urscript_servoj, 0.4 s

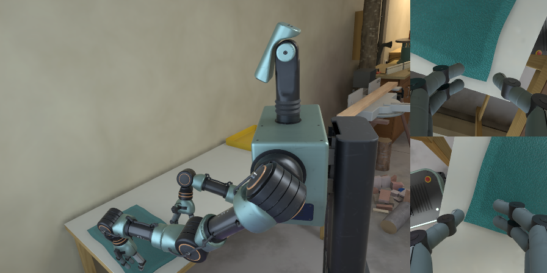R joints 9 -3 100 16 -104 18, 480 -147 71, 7 32 -94, 97 -23 0, 36, tips 0 -27 146, 12 26 146, -12 26 146. L joints 41 -14 51 2 -93 -4, 600 52 71, -5 -22 -98, -97 23 0, 36, tips 0 27 145, 12 -26 147, -12 -26 147. Torso joints 781. Base. Camera 32 798 876, 29 -89 -35, -96 -27 -10
servoj([0.1639, -0.0553, 1.7401, 0.2781, -1.8118, 0.3169]) # right
rq_move(182) # right
set_thumb([0.000, -0.027, 0.146]) # right
set_index([0.012, 0.026, 0.146]) # right
set_middle([-0.012, 0.026, 0.146]) # right
servoj([0.7145, -0.2503, 0.8887, 0.0354, -1.6272, -0.0612]) # left
rq_move(182) # left
set_thumb([0.000, 0.027, 0.145]) # left
set_index([0.012, -0.026, 0.147]) # left
set_middle([-0.012, -0.026, 0.147]) # left
set_torso([0.781])
set_base([0.000, 0.000, 0.0000])

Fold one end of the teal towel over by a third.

servoj([0.1603, -0.0570, 1.7289, 0.2696, -1.7979, 0.3099]) # right
rq_move(181) # right
set_index([0.012, 0.027, 0.146]) # right
set_middle([-0.012, 0.027, 0.146]) # right
servoj([0.7137, -0.2507, 0.8755, 0.0361, -1.6093, -0.0626]) # left
rq_move(181) # left
set_middle([-0.012, -0.026, 0.146]) # left
set_base([0.000, 0.000, 0.0001])
